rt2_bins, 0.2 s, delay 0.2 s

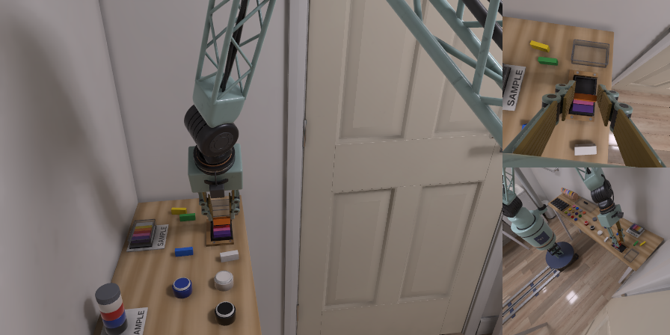R 775 402 77, 47 -1 -88, -2 -100 0, 45. Camera -65 392 618, 89 -8 -44, -11 -99 -3

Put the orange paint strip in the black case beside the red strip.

0 129 128 127 128 128 128 196
